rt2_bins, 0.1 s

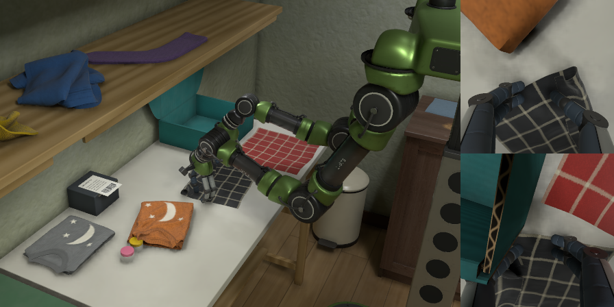R 668 -115 17, 0 0 -100, -90 -44 0, 43, tips 0 -31 145, 12 30 146, -12 29 146. L 635 112 17, 0 0 -100, 90 -44 0, 40, tips 0 29 145, 12 -28 147, -12 -27 146. Base. Camera -133 1438 1040, 39 -78 -49, -89 -46 3

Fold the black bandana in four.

0 128 128 128 128 128 128 183 128 132 127 128 125 128 128 124 128 128 128 128 128 128 128 190 128 124 127 128 131 128 128 131 127 128 128 128
